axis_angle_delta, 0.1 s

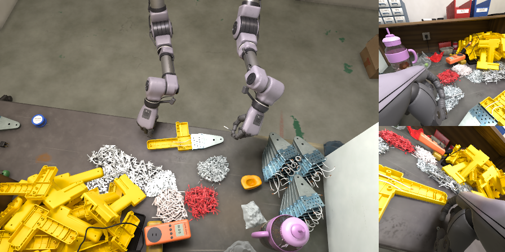R 572 -286 10, 0 0 -100, 88 -47 0, 7, tips 15 31 108, 22 62 110, 5 43 74, -11 40 66, -27 38 59. L 689 36 164, -6 -50 -86, -98 19 -4, 0, tips 16 -39 108, 21 -51 109, 5 -44 65, -12 -42 57, -28 -40 52. Base. Camera 1089 -215 1132, -42 8 -91, 12 99 3

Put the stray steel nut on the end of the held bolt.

right position: 0.2 -0.1 0.0; rotation: -0.02 -0.05 -1.00 0.7; gripper: 0.6; thumb: 0.0 0.0 0.0; index: 0.0 0.0 0.0; middle: 0.0 0.0 -0.1; ring: 0.0 0.0 -0.1; little: 0.0 0.0 0.0
left position: 0.0 0.0 0.0; thumb: 0.1 -0.2 0.0; index: 0.0 0.4 -0.3; middle: 0.0 0.0 0.1; ring: 0.0 0.1 0.1; little: 0.0 0.0 0.0
